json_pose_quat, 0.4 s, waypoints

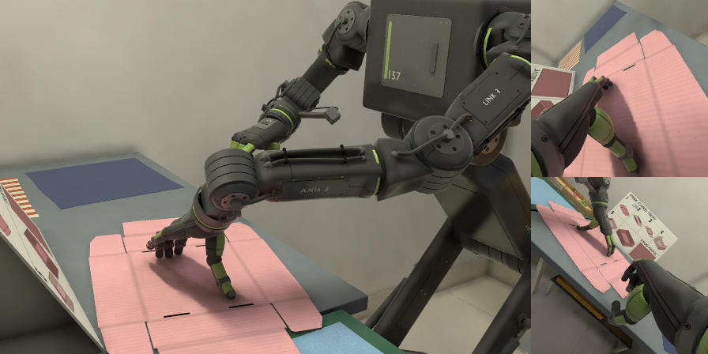R 401 -102 69, 32 9 -94, 91 25 33, 27, tips 16 17 107, 16 76 108, 6 44 74, -10 40 66, -21 39 60. L 596 73 -1, 0 -1 -100, -6 100 -1, 96, tips 15 37 106, 21 -130 107, 4 -130 108, -13 -131 104, -31 -125 83. Base. Camera 981 828 438, -53 -79 -31, -84 54 3
{"right": {"position": [0.401, -0.102, 0.069], "rotation": [0.101, 0.598, 0.783, 0.136], "gripper": 0.027, "thumb": [0.016, 0.017, 0.107], "index": [0.016, 0.076, 0.108], "middle": [0.006, 0.044, 0.074], "ring": [-0.010, 0.040, 0.066], "little": [-0.021, 0.039, 0.060]}, "left": {"position": [0.596, 0.073, -0.001], "rotation": [0.001, 0.029, -1.000, 0.004], "gripper": 0.096, "thumb": [0.015, 0.037, 0.106], "index": [0.021, -0.130, 0.107], "middle": [0.004, -0.130, 0.108], "ring": [-0.013, -0.131, 0.104], "little": [-0.031, -0.125, 0.083]}, "base": [0.000, 0.000, 0.000]}

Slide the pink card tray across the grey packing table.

{"right": {"index": [0.016, 0.076, 0.107], "ring": [-0.011, 0.040, 0.066], "little": [-0.021, 0.040, 0.060]}, "left": {"position": [0.588, 0.064, -0.003], "rotation": [-0.002, 0.041, -0.999, 0.001], "little": [-0.030, -0.125, 0.083]}}
